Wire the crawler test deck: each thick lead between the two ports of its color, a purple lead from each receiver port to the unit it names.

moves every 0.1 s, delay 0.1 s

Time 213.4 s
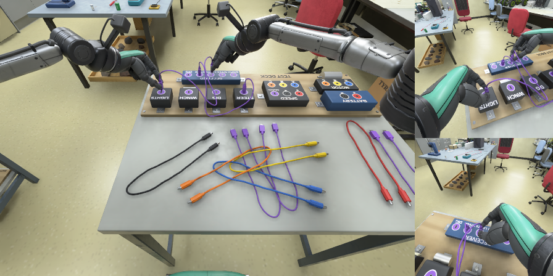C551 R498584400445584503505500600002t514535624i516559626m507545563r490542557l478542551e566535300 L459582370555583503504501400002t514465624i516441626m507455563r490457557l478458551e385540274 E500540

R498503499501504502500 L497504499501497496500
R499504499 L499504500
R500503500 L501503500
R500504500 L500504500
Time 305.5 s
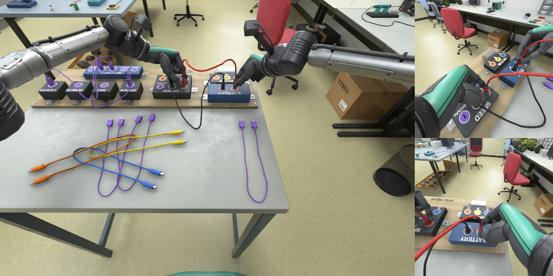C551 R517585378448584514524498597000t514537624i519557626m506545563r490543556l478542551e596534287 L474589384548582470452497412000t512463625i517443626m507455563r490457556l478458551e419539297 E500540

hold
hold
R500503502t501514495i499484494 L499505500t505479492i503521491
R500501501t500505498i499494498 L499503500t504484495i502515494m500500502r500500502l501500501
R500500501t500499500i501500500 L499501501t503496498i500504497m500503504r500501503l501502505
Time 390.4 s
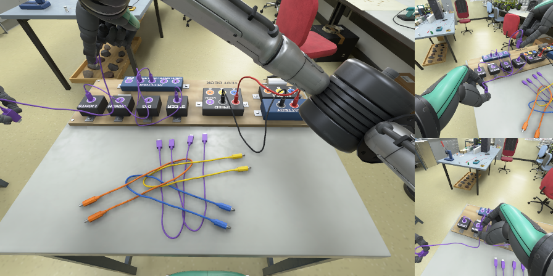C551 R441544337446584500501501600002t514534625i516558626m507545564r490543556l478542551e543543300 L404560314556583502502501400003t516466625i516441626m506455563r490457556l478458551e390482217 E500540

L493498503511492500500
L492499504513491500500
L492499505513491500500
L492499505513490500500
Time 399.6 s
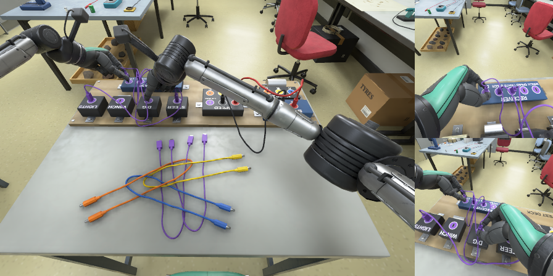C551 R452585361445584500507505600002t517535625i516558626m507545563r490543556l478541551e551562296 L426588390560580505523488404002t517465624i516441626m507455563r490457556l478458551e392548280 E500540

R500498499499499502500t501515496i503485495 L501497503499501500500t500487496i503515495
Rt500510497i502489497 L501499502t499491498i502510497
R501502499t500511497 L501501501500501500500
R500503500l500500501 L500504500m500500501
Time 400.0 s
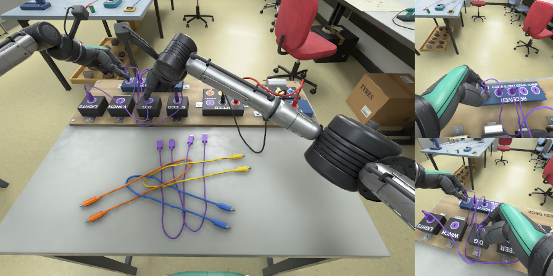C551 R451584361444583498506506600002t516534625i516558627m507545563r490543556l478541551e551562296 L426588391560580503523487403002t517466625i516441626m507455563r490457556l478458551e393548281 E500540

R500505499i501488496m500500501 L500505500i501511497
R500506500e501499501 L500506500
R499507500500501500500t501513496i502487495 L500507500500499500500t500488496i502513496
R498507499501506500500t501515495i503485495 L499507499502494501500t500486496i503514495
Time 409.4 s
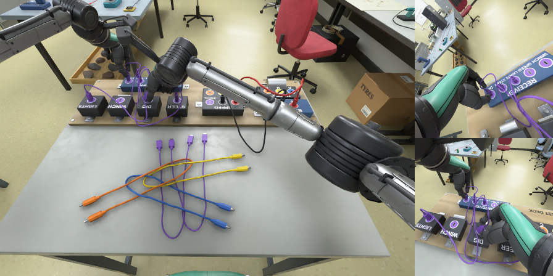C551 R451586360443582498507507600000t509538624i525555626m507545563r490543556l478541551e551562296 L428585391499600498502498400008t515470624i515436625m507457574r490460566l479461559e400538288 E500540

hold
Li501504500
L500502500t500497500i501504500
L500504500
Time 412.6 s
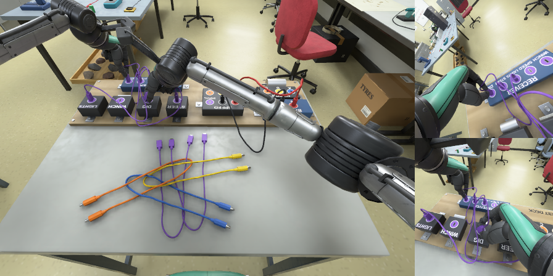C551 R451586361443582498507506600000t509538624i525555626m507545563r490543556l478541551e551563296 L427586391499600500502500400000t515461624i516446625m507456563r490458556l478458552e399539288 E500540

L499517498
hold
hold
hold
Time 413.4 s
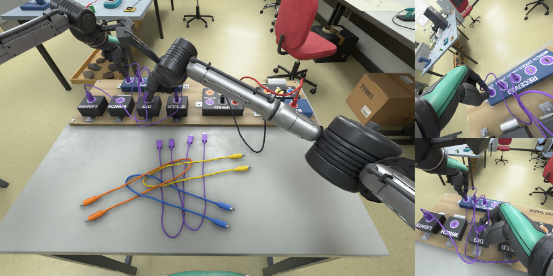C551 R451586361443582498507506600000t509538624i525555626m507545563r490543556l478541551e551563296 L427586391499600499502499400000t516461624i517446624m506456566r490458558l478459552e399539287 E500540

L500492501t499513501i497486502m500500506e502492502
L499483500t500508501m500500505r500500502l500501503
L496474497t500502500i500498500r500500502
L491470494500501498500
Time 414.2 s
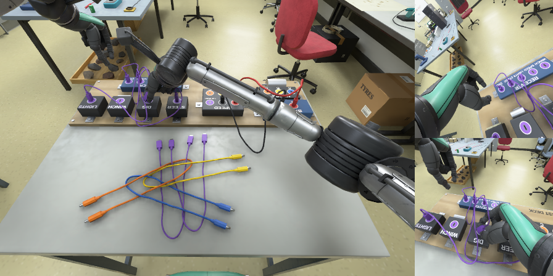C551 R451586361443582498507507600000t509538624i525555626m507545563r490543556l478541551e551563296 L419571386512599498502498400013t515473624i515434625m506457574r490460566l479461559e393535283 E500540

L466489480500500481500
L467490481500500481500
L469490481500500483500
L471491483499500487500
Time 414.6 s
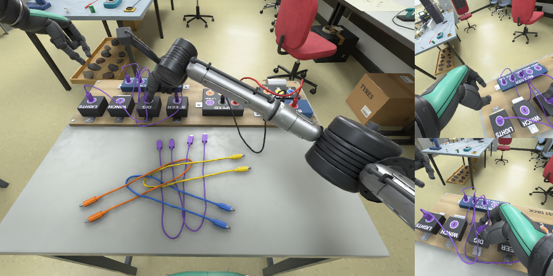C551 R451586361443582498507507600000t509538624i525555626m507545563r490543556l478541551e551563296 L407566378537593499501498400013t515473624i515434625m506457574r490460566l479461559e384537273 E500540

L478493487499500492500
L486495492e494495491
L493498496e497496496
hold
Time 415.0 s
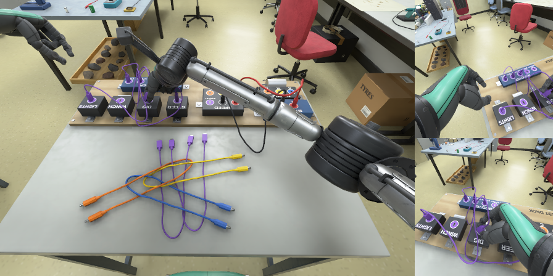C551 R451586361443582498507507600000t509538624i525555626m507545563r490543556l478541551e551562296 L399563373546589499501498400013t515473624i515434625m506457574r490460566l479461559e380537267 E500540

L500500500
hold
hold
R500500500
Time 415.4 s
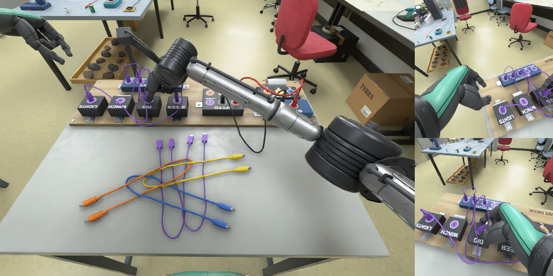C551 R451586361443582498507507600000t509538624i525555626m507545563r490543556l478541551e551562296 L399563372546589499501498400013t515473624i515434625m506457574r490460566l479461559e379537267 E500540

R500497500
R500494500
R500492500500500498500t507514496i494485494e499492503
R499492500500501493500t508509498i494490496r500500499l501501500e492486505
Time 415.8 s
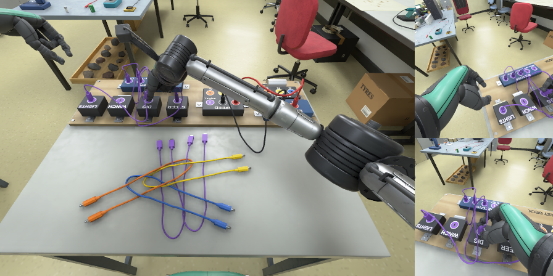C551 R451584360444583498507507600000t508539623i524555626m507545563r490543556l478541551e551562296 L399563372546589498501498400013t515473624i515434625m506457574r490460566l479461559e380537267 E500540

R497493500500502487500t508507498i495491496e483481507
R496494500500502484500i500489496l501500501e477478506
R496496500499502483500t506511497m500500501r500500501e476473506
R496495500499502482500i501488497e475468504
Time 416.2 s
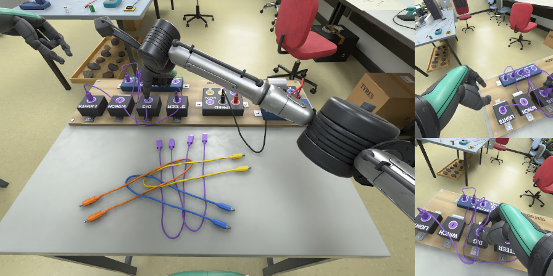C551 R451582361459591499510505599002t511534625i516557626m507545563r490543556l478542551e546555298 L399563372546589498501498400013t515473624i515434625m506457574r490460566l479461559e380537267 E500540

R496496499500502482500e473468503
R496495499500502483500e471469500
R496496500499502483500i502488496e469471496
R496496500499502483500t504513497e465474492
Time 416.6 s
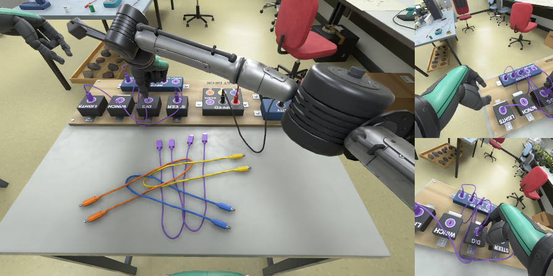C551 R450581360482598500514503599002t512533625i516557627m507545564r490543557l478542551e536543299 L399563372546589498501498400013t515473624i515434625m506457574r490460566l479461559e380537267 E500540

R497497500500502483500t504514497i502487496e465481489
R498497500500501489500t504513497i502488496
hold
Rt503513497
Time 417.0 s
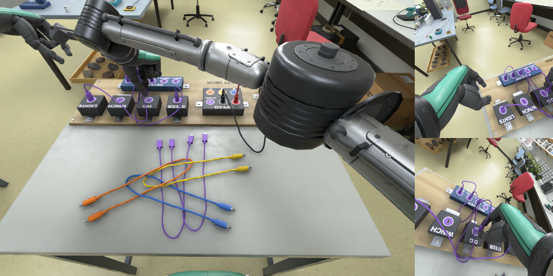C551 R450580361500600500516500599002t512534625i516557627m507545564r490543557l478542551e523535295 L399563372546589498501498400013t515473624i515434625m506457574r490460566l479461559e380537267 E500540

hold
hold
hold
R501501499502499504500 L500498494
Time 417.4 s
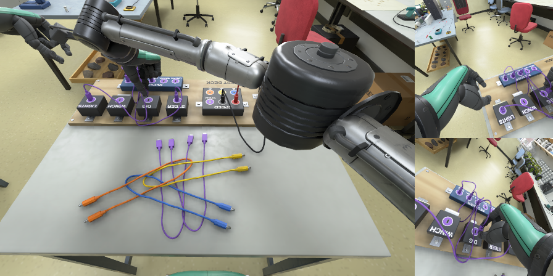C551 R450580361500600500516500599002t512533626i516557627m507545564r490543557l478542551e522535295 L399562372546589498501498400013t515473624i515434625m506457574r490460566l479461559e379537267 E500540

R503502499503498508500 L500495488
R505502499503498511500 L500491481
R504501499502497512500e530504508 L500489475
R504502499502497512500e528504507 L499486468501500499500
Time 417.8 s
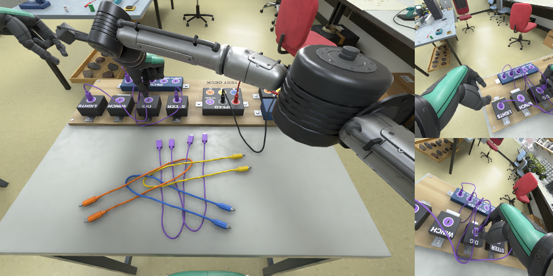C551 R451581360490599503514499599002t512533626i516557627m507545564r490543557l478542551e530537298 L399560367546589499501498400013t515473624i515434625m506457574r490460566l479461559e377536263 E500540

R503502500503497511500 L499484462
R503503499503498511500 L500484460501500499500
R503502500503498511500 L500485462501501500500
R503504500 L500486468
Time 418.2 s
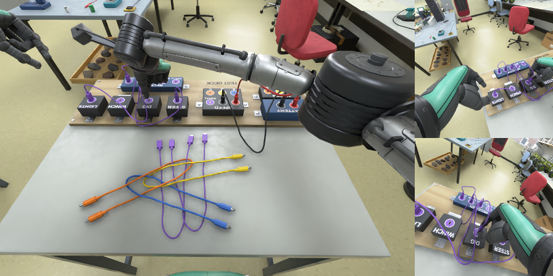C551 R451582361474596506510497599002t512533626i516557627m507545564r490543557l478542551e541540300 L399555353547588500502499400013t515473624i515434625m506457574r490460566l479461559e371535249 E500540

R502504500500499503500 L500488474
L500492481500500499500
R500501500 L499495487
L500497493
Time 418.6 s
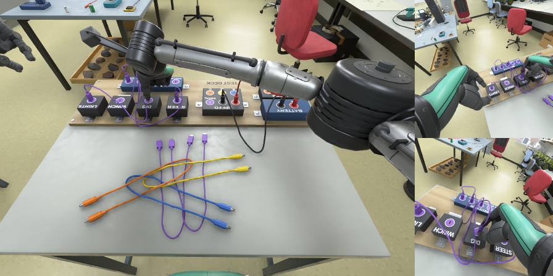C551 R452583361470595506509497600002t512533626i516557627m507545564r490543557l478542551e545542301 L399551343547588501501500400013t515473624i515434625m506457574r490460566l479461559e369533239 E500540

hold
hold
hold
hold
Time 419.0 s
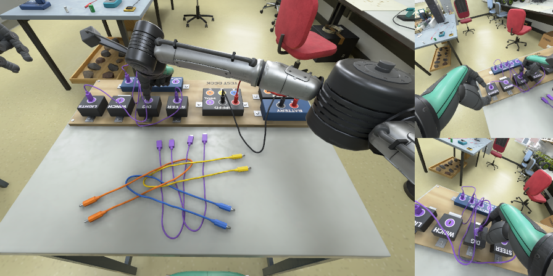C551 R452583361470595506509497600002t512533626i516557627m507545564r490543557l478542551e545542300 L399550342547588501501500400013t515473624i515434625m506457574r490460566l479461559e368532237 E500540

hold
L500499499
hold
hold
L500499500
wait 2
R500500500499501502500
R500501501498502503500
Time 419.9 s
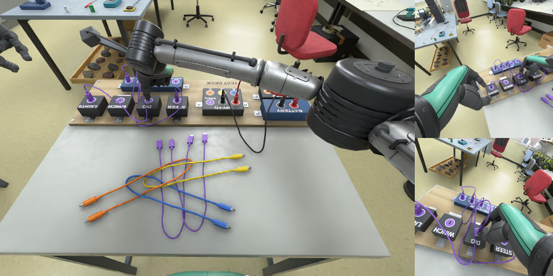C551 R452583361470595506509497600002t512533626i516557627m507545564r490543557l478542551e545542300 L399550342547588501501500400013t515473624i515434625m506457574r490460566l479461559e368532237 E500540

R500502501
R500502501
R500502500
R500502500
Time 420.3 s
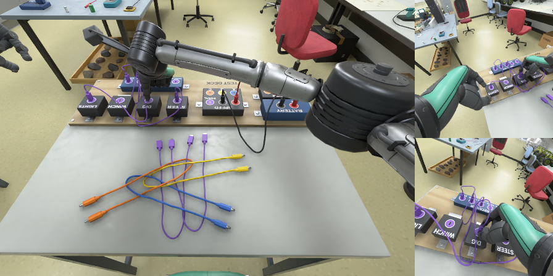C551 R452584361467594504511499599002t512533626i516557627m507545564r490543557l478542551e545543300 L399550342547588501501500400013t515473624i515434625m506457574r490460566l479461559e368532237 E500540

R500503499
R500504499
R500504500t504516495i502486495
Rt504518495i502484495r500500499
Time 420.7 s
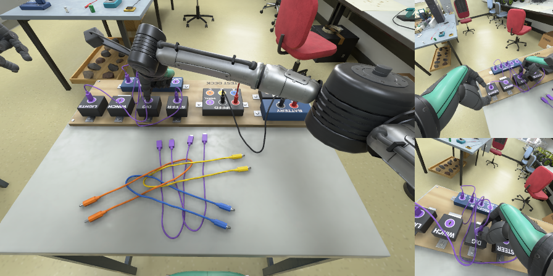C551 R452585361467594505511499599002t512533626i516557627m507545564r490543557l478542551e545543300 L399550342547588501501500400013t515473624i515434625m506457574r490460566l479461559e368532237 E500540

Rt504519494i503482494m500500499
Rt504521493i503480493
Rt505523492i504478491
hold
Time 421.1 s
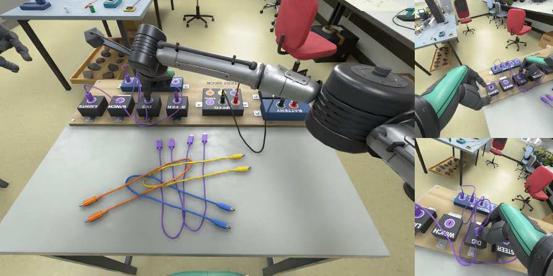C551 R452585361467594505511499599002t512534625i516557627m507545563r490543556l478541551e545543301 L399550342547588501501500400013t515473624i515434625m506457574r490460566l479461559e368532237 E500540

Rt505523492i504478491l500500499
hold
R499501499
R499501499500499500500
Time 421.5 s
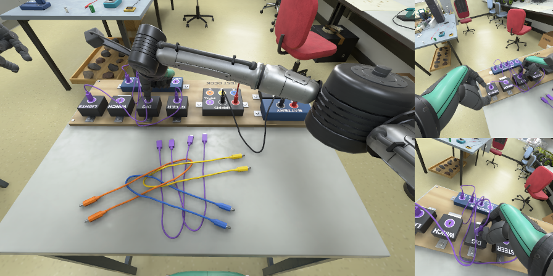C551 R452585361467594505511499599001t511534625i517556627m507545563r490543556l478541551e545543301 L399550342547588501501500400013t515473624i515434625m506457574r490460566l479461559e368532237 E500540

R499501498500497500500
R500502498500499500500
R500502498500504500500
R500503499
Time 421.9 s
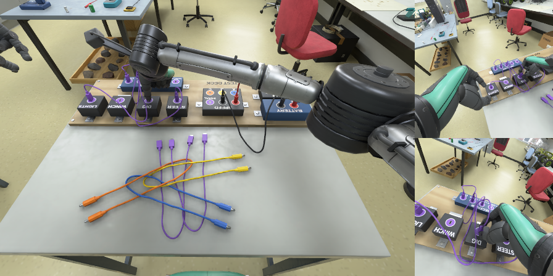C551 R451585361467594505510498599001t510535625i518556627m507545563r490543556l478541550e545543300 L399550342547588501501500400013t515473624i515434625m506457574r490460566l479461559e368532237 E500540

R500504499499498500500
R500505500499495500500
R500505500499499499500
R500506499
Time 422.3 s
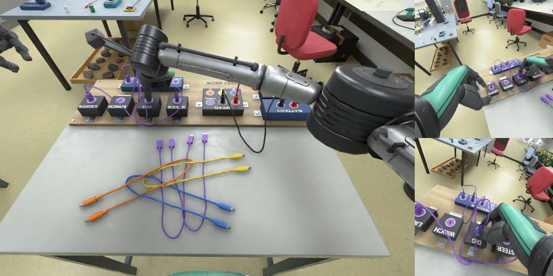C551 R451585361467594504509499600001t510535625i518556627m507545563r490543556l478541550e545544301 L399550342547588501501500400013t515473624i515434625m506457574r490460566l479461559e368532237 E500540

hold
R500505499500501500500
hold
hold
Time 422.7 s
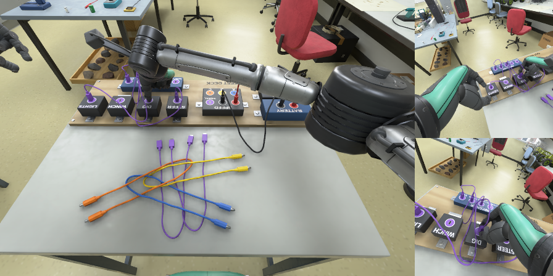C551 R452585361467594505512498599001t510535625i518556627m507545563r490543556l478541550e545544301 L399550342547588501501500400013t515473624i515434625m506457574r490460566l479461559e368532237 E500540

R499505499499503499500
R499504499499506499500t507520493i502480492e494497500
R498504499499508500500t506519494i501481493e492497500
R498504499500509500500i499482493
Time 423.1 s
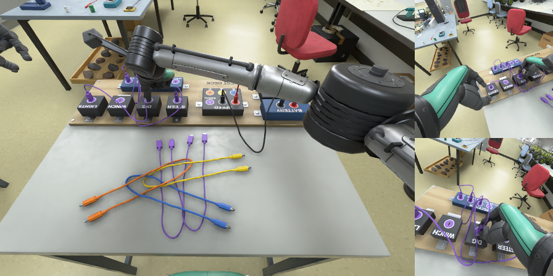C551 R452585361468594507517499599000t511536625i523556627m507545563r490543556l478541550e544543300 L399549342547588501501500400013t515473624i515434625m506457574r490460566l479461559e368532237 E500540

R498504499500510500500t505517495i497483493
R499504499500510499500
R499505499499508499500
R499505499499505499500i502482494
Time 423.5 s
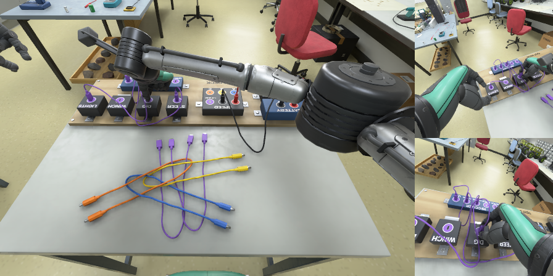C551 R451585361468594511528498596001t509535625i517557627m507545563r490543556l478541550e540543300 L399549342547588501501500400013t515473624i515434625m506457574r490460566l479461559e368532237 E500540

R500506500499500500500
R500506500500495500500
R500506500500494500500
hold
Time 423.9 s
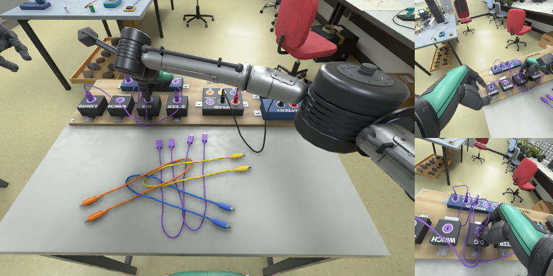C551 R451585361468594511528498596001t510535625i516557627m507545563r490543556l478541550e540543300 L399549342547588501501500400013t515473624i515434625m506457574r490460566l479461559e368532237 E500540

hold
hold
R498506501494502499500t506517495i503482494
R497506503489503499500e485493498
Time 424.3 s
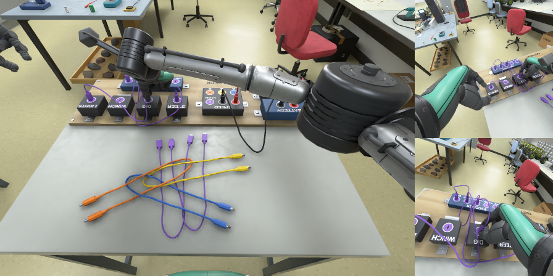C551 R451585361468594510527498596001t510535625i516557627m507545563r490543556l478541550e541543300 L399549342547588501501500400013t515473624i515434625m506457574r490460566l479461559e368532237 E500540

R496505503488498500500e488489499
R498505503490492501500e496493500
R500505502493491501500
R501505500497494501500
